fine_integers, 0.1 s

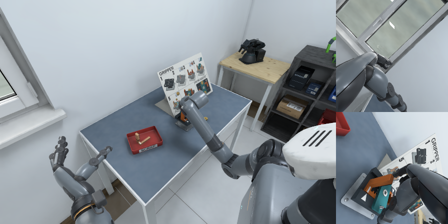R 495 -534 898, -9 -40 -91, 93 -36 7, 71, tips 17 -13 121, 29 105 124, 6 44 75, -13 41 67. L 556 69 1204, 39 -92 -1, -91 -39 -14, 96, tips 17 13 122, 29 -106 123, 6 -107 125, -18 -107 121. Camera 223 234 1582, 35 -67 -65, -89 -46 0
49520,-53418,89755,23307,15786,-4426,7146,1681,-1344,12149,2897,10510,12381,560,4393,7459,-1313,4050,6658,55599,6882,120384,14646,-11252,15955,9600,1684,1261,12196,2906,-10596,12349,560,-10689,12459,-1799,-10703,12098

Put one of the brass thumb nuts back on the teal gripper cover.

49478,-53497,91280,23254,16067,-4320,6459,1681,-394,12349,2847,10160,12481,560,4405,7423,-1325,4040,6636,55599,6875,120382,14644,-11253,15953,9600,1683,1261,12197,2905,-10594,12350,560,-10686,12460,-1799,-10704,12098
